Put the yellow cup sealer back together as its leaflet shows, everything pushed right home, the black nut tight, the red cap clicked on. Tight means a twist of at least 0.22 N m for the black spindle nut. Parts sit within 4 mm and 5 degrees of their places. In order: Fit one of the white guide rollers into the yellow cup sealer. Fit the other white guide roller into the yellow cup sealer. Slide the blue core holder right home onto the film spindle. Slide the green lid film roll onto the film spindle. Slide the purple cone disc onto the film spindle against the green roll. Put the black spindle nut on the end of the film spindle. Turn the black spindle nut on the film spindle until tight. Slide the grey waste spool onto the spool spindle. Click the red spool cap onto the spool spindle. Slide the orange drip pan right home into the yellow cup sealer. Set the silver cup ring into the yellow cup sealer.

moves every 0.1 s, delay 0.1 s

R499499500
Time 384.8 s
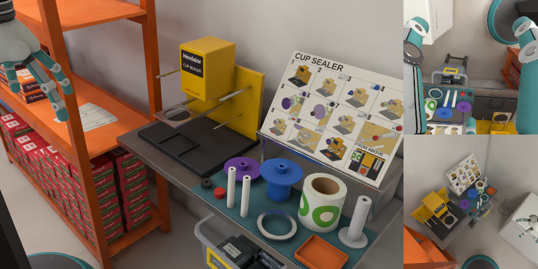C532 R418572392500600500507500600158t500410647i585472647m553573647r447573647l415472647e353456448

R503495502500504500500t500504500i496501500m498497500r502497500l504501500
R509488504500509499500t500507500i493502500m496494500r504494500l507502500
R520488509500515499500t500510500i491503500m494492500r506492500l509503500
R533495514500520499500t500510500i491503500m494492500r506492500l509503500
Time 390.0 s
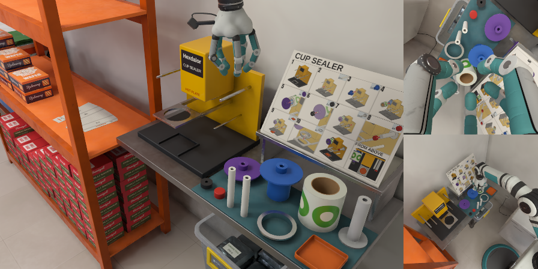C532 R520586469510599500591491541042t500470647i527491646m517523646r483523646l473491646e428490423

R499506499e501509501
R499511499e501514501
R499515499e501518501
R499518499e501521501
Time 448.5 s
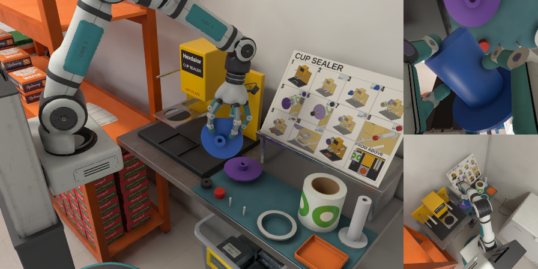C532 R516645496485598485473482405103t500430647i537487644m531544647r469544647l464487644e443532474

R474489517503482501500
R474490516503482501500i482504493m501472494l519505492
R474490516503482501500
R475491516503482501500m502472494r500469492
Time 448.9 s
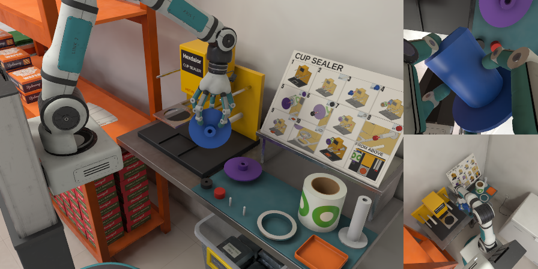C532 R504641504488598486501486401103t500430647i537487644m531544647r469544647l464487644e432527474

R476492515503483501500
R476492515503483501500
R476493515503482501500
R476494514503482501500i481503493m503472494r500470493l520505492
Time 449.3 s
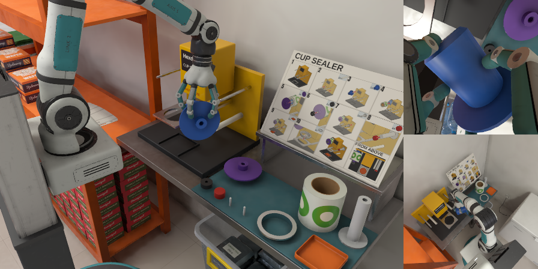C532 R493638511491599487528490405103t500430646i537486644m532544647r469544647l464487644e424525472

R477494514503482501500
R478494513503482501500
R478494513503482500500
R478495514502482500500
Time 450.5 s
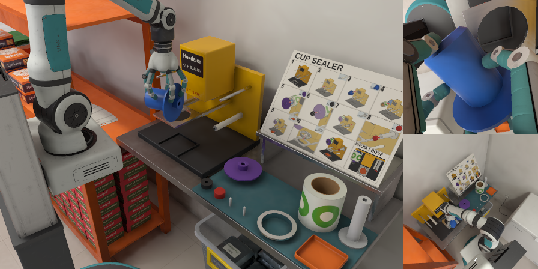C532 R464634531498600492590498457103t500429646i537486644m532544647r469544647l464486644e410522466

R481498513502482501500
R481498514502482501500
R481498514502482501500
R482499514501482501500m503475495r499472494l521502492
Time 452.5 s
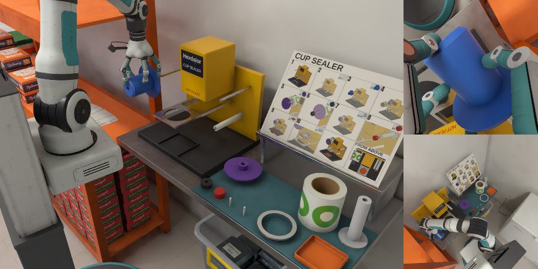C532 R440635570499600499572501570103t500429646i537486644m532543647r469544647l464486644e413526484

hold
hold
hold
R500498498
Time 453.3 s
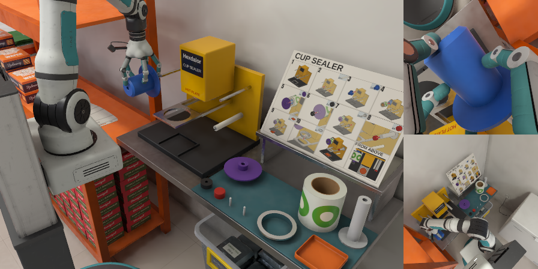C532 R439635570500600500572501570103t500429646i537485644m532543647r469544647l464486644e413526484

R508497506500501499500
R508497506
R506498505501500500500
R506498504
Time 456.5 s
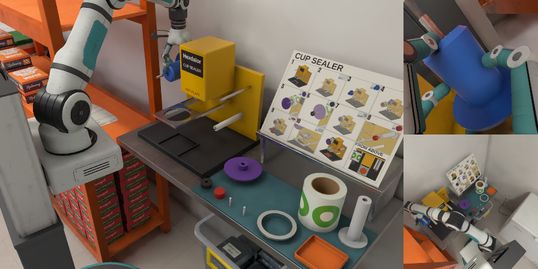C532 R475635604499600500572500569104t500428646i538485644m533543647r470544647l465486644e432546515

Rm501500500r499500500l498500500
Rt500501500i501500500m501501500r499500500
Rt500498500i503499500m502502500r497502500l497499500
Rt500496500i510497501m506507500r493507500l490497501
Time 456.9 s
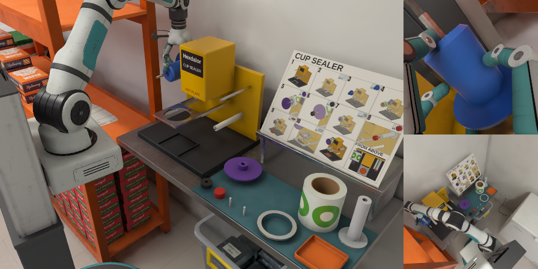C532 R475635604500600500572500569107t500425646i539484644m534544647r469545647l463485644e432546515

Rt500494500i520495501m507511499r489512499l482496502
Rt500497501i522495502m506510500r492510500l479495503
Rt500501501i518496501l480496502
Rt500503501m501503500l486497501
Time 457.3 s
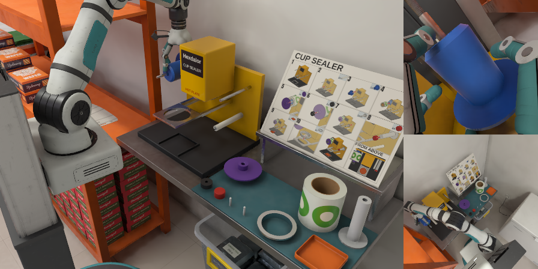C532 R475635604500600500572500569127t500420646i556480646m540554647r460555647l448482646e432546515

Rt500504500
Rt500504500i502500500
R500498498501500499500
R499494498506500494500t500503500
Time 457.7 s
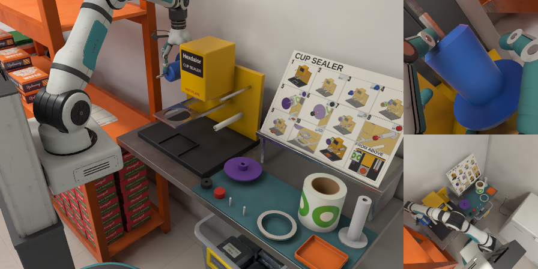C532 R475635604500600500572500569128t500424647i566478646m541557647r459557647l434479647e432546515

R498489497511500489500
R497487496513500487500t500503500
R497488497513500486500
R499489498513500486500t500502500
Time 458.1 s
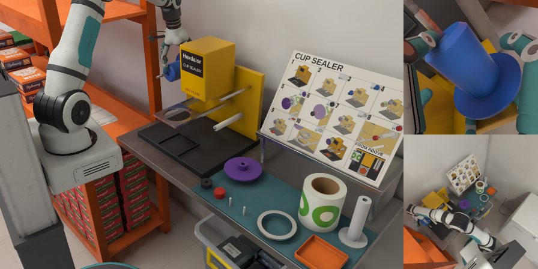C532 R475631604514598513571481568127t500427647i566478646m541557647r459557647l434479647e426538507

R500489499513500487500
R504492502509500491500t500502500
R507495505505500495500
hold
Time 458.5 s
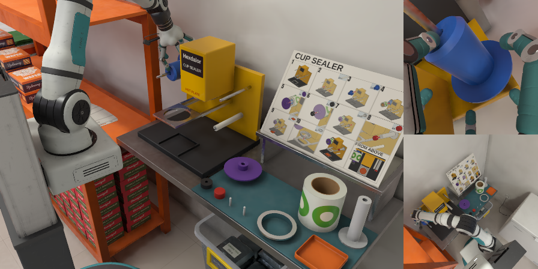C532 R475627605531590530565457562126t500427647i566478646m541557647r459557647l434479647e421532498

hold
R501499500
hold
Rt500505501
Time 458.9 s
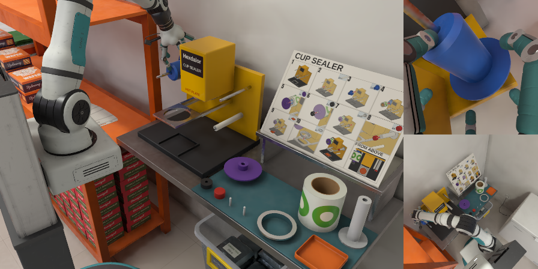C532 R476627606532589531565455562128t500425646i566478646m541557647r459557647l434479647e421532499

Rt500506501
Rt500507501
hold
Rt500508501
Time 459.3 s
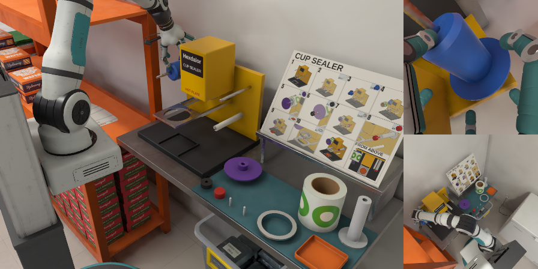C532 R476627606532589531565455562128t500425646i566478646m541557647r459557647l434479647e421532499

hold
Rt500509501
hold
Rt500509501
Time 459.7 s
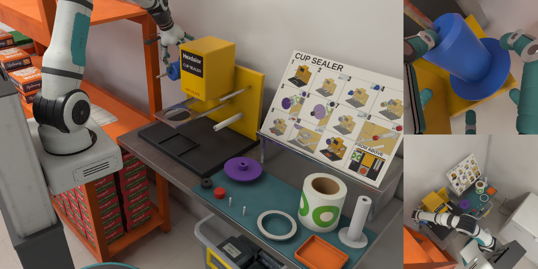C532 R476627606532589531565455562127t500425646i566478646m541557647r459557647l434479647e421532499

Rt500510501
hold
Rt500510501
Rt500510501
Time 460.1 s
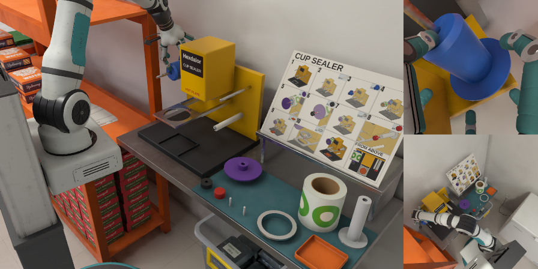C532 R476627606532590531565455562127t500426646i566478646m541557647r459557647l434479647e421532499

hold
Rt500510501
R498491497
R493480491
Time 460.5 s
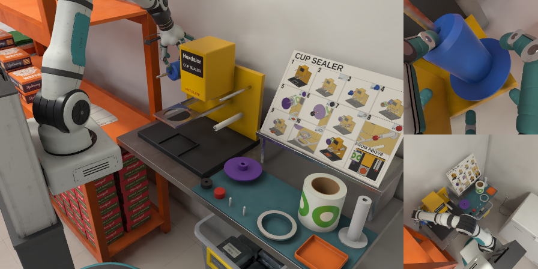C532 R476627606532590531565455562127t500426646i566478646m541557647r459557647l434479647e421532499

R488472487t500509501
R486470484t500501501
R486470484t500495500
R486470486
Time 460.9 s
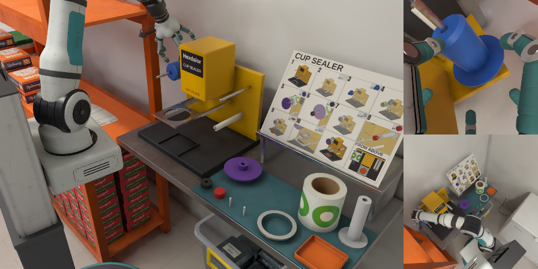C532 R472617601533589532564455562121t500436647i566478646m541557647r459557647l434479647e417528491

R486471486
R486471485t500499499
R486471485
R487471486
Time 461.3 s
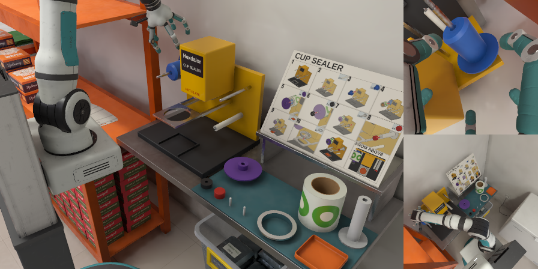C532 R466604596533589532564454562124t500431647i566478646m541557647r459557647l434479647e413525482

R487471486
R486471485
R486471485
R487471486
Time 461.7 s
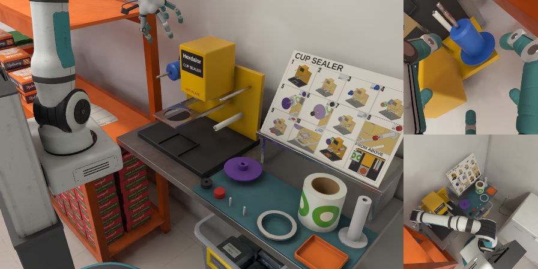C532 R460592590533589532564454562124t500430646i566478646m541557647r459557647l434479647e409523473

R491479489
R496491495
hold
R500500499
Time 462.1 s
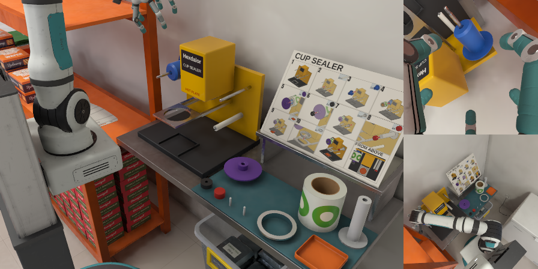C532 R456583586533589532564454561124t500430646i566478646m541557647r459557647l434479647e408522468

hold
B498497500
B491490500
B482481500
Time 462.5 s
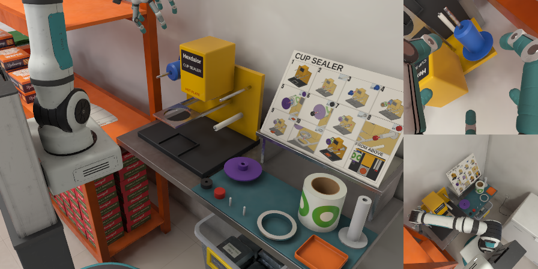C532 R456584586533589531564455562124t500430646i566478646m541557647r459557647l434479647e408522467

B475473501
B469466501
B464461501
B462458501
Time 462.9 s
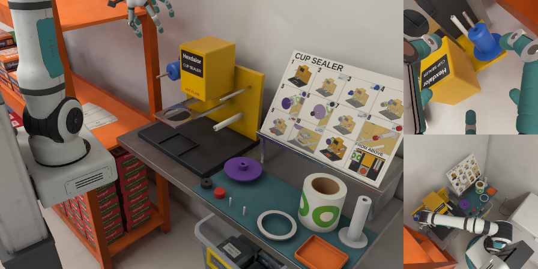C532 R454583570532589532564455562124t500430646i566478646m541557647r459557647l434479647e406522451

B462458500
B465461500
B469466501
B475473501
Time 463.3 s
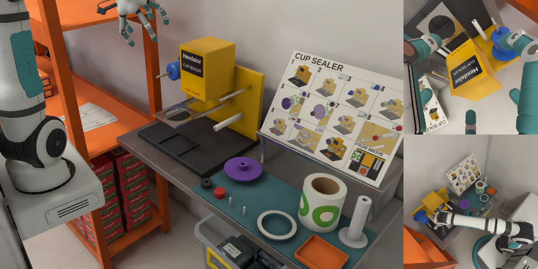C532 R451583545532589532564455562124t500430646i566478646m541557647r459557647l434479647e403522428

R501500501 B483481500
B492491500
hold
hold
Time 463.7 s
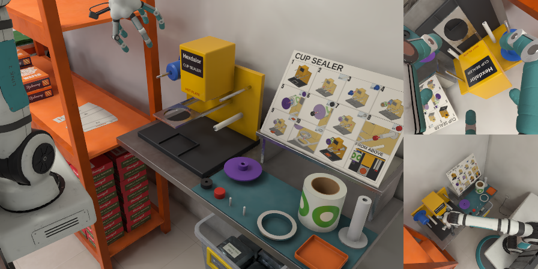C532 R449583533532589532564454562124t500430646i566478646m541557647r459557647l434479647e402523416

hold
hold
hold
hold
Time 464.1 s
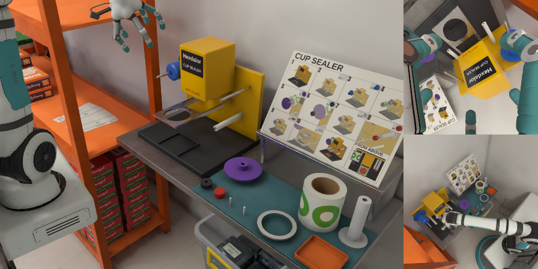C532 R450583535532589532564455562124t500430646i566478646m541557647r459557647l434479647e402523417

hold
hold
R502500498t500499500
R509504493t500496500i504499500m502503500r498503500l496499500
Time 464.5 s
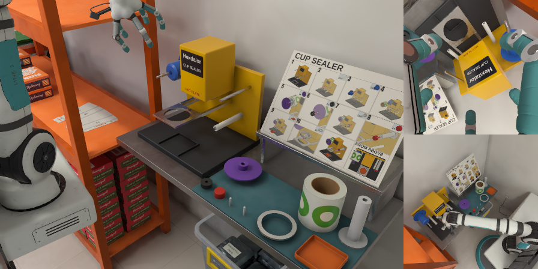C532 R450583535532589532564455562124t500430646i566478646m541557647r459557647l434479647e402522416

R518509487t500495500i505499500m503504500r497504500l495498500
R528514482500500501500i504499500
R534518477499500501500
R538519475t500499500
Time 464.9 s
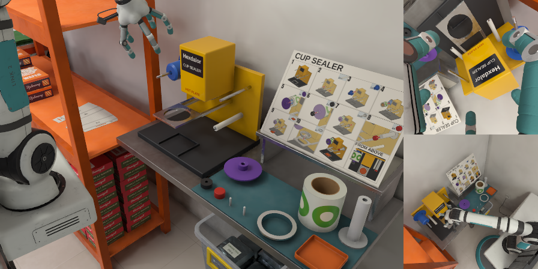C532 R457588530532589531565455562132t500426647i570477647m543560647r456560647l430477647e402522415

R540520475499500500500
R540521474499500501500
R540520474499500501500
R540519474
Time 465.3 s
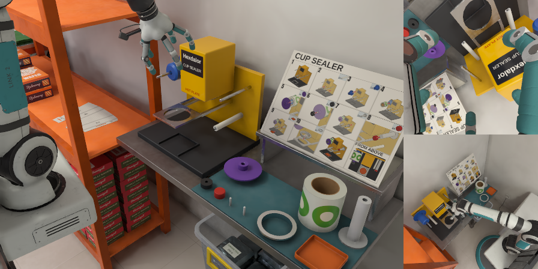C532 R475597520530590530565457563134t500425647i571477647m544560647r456560647l429477647e403522415

R541519474499500500500
R541520473499501501500
R540519474499501501500
R540519474499500500500
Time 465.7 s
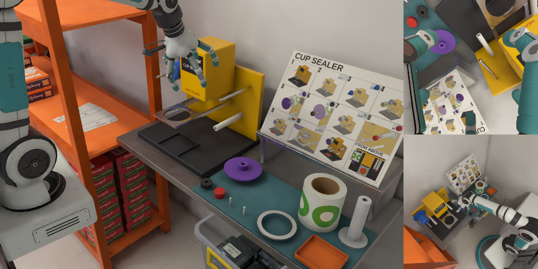C532 R493606509529591529566459563134t500425647i571477647m544560647r456561647l429477647e408523418

R541518473499500500500
R541518473498500501500
R541518474
R540518474
